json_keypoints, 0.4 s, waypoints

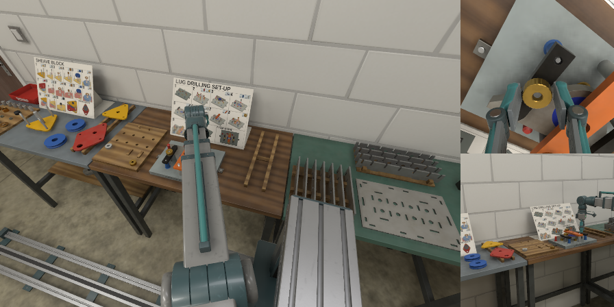R 293 -490 91, 0 0 -100, 80 60 1, 36. Base. Camera -21 93 786, 20 -67 -72, -96 -29 0
{"arm": {"points": [292.5, -490.7, 211.4, 270.7, -506.9, 91.3, 315.4, -473.4, 91.6]}, "base": [0.0, 0.0, 0.000]}

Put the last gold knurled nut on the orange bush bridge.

{"arm": {"points": [293.4, -490.4, 221.5, 269.9, -508.1, 101.3, 318.1, -471.5, 101.7]}}
